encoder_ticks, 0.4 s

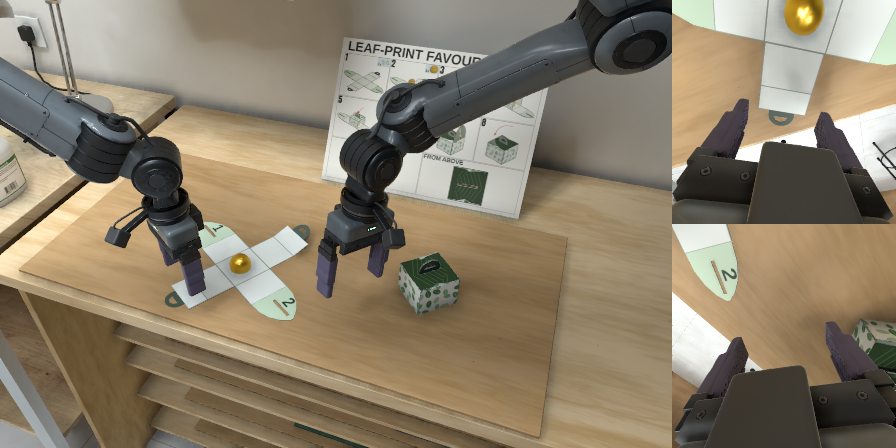R joints 32 30 -112 101 -39 -47 86, 76 -94 81, -15 9 -98, 83 -53 -18, 94. L joints -30 40 -59 103 14 -55 22, 18 181 61, 0 0 -100, -54 -84 0, 80. Torso joints 764. Base. Camera -541 -305 724, 72 27 -63, 34 -94 -2
2407,2393,778,3201,1610,1517,3025,94,1710,2499,1380,3224,2205,1422,2296,80,764,0,0,2048

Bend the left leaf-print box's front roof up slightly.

2407,2393,778,3201,1610,1517,3025,94,1716,2483,1384,3190,2194,1439,2299,80,764,0,0,2048
